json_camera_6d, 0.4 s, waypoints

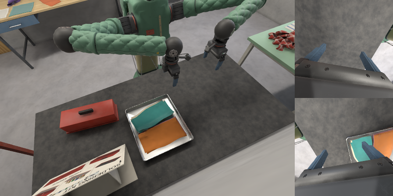R 130 -120 803, 7 53 85, 37 77 -51, 109. L 389 -222 845, 8 53 84, -38 -77 52, 108. Base. Camera 805, -8 -53 -84
{"right": {"position": [0.130, -0.120, 0.803], "rotation": [0.925, -0.352, 0.145, 0.375, 0.773, -0.512], "gripper": 0.109}, "left": {"position": [0.389, -0.222, 0.845], "rotation": [-0.924, 0.356, -0.142, -0.376, -0.767, 0.520], "gripper": 0.108}, "base": [0.000, 0.000, 0.000]}

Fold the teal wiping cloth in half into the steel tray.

{"done": true}
